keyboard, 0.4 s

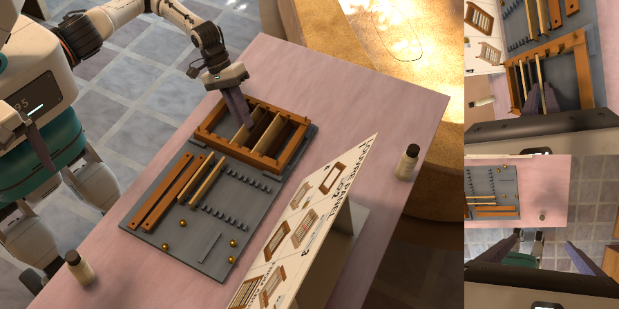R -406 691 462, 0 100 0, -64 0 -77, 128. L 4 980 861, 38 80 -46, -71 57 41, 15. Base. Camera 1023, -3 79 61, 100 3 0

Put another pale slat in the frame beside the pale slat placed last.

L> a12 r17 w5
